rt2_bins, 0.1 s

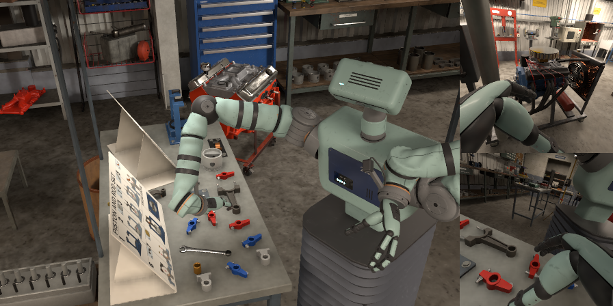R 342 -363 99, -31 -43 -85, -88 46 9, 81, tips 13 -8 104, 20 85 105, 6 87 105. L 431 232 404, 66 -33 -67, -42 -91 3, 81, tips 13 10 103, 18 -89 104, 3 -90 105. Base. Camera 1084 590 1074, -55 -64 -53, -75 66 -2

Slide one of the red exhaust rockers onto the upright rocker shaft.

0 124 122 123 128 128 128 63 128 131 128 128 126 128 128 126 128 128 128 128 128 128 128 0 128 128 128 128 128 128 128 128 128 128 128 128
